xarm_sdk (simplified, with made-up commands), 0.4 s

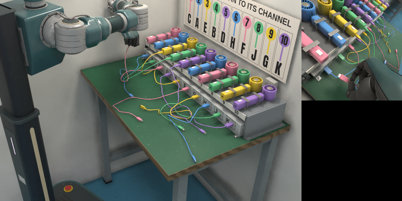R 599 65 115, 18 22 -96, -14 -96 -25, 0, tips 18 39 106, 19 53 108, 7 46 62, -10 43 55, -22 42 51. Base. Camera -626 -1095 892, 64 54 -55, 65 -76 0
arm.set_servo_cartesian([598.5, 65.4, 115.3, -165.3, -8.2, -10.4])
arm.set_gripper_position(0)
arm.move_thumb(17.9, 39.3, 106.3)
arm.move_index(18.9, 53.1, 108.0)
arm.move_middle(6.6, 45.6, 61.8)
arm.move_ring(-9.8, 43.3, 55.1)
arm.move_little(-22.4, 41.7, 50.8)
base.move(0.0, 0.0, 0.0)

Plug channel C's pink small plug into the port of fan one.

arm.set_servo_cartesian([635.8, 55.4, 113.4, -161.7, -8.9, -22.1])
arm.set_gripper_position(3)
arm.move_thumb(19.9, 50.3, 100.2)
arm.move_index(20.9, 42.1, 101.0)
arm.move_middle(6.6, 45.6, 62.8)
arm.move_ring(-10.3, 43.0, 55.2)
arm.move_little(-22.1, 41.6, 50.9)
base.move(-0.1, 0.0, 0.0)
